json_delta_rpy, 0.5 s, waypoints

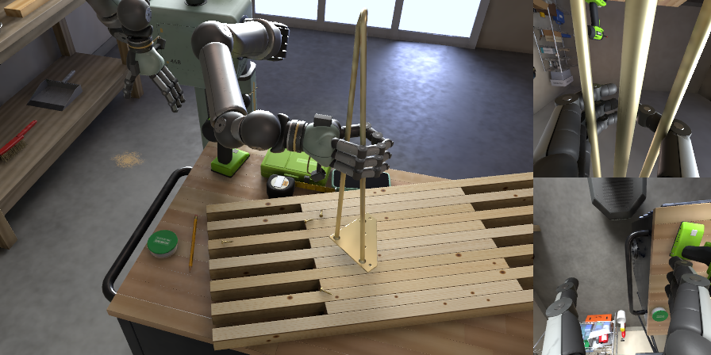R 413 12 196, 0 0 -100, 0 100 0, 126, tips 0 -75 145, 23 74 147, 0 74 147, -23 74 147. L 655 625 348, -1 100 0, -100 -1 1, 10, tips 0 16 137, 23 -17 142, 0 -12 142, -23 -7 141. Camera 1347 617 906, -70 -22 -69, -28 96 -1

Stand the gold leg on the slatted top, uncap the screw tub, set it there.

{"right": {"position": {"x": -1.6, "y": -0.9, "z": 0.3}, "rotation": {"roll": 0.1, "pitch": -0.1, "yaw": 0.0}}, "left": {"position": {"x": -7.7, "y": 6.1, "z": 36.2}, "rotation": {"roll": -0.6, "pitch": -0.2, "yaw": -21.1}, "grip": 0.00, "thumb": {"thumb_x": 0.0, "thumb_y": -19.7, "thumb_z": -6.5}, "index": {"index_x": 0.0, "index_y": 18.2, "index_z": -6.3}, "middle": {"middle_x": 0.0, "middle_y": 17.4, "middle_z": -6.2}, "ring": {"ring_x": 0.0, "ring_y": 14.8, "ring_z": -5.8}}}
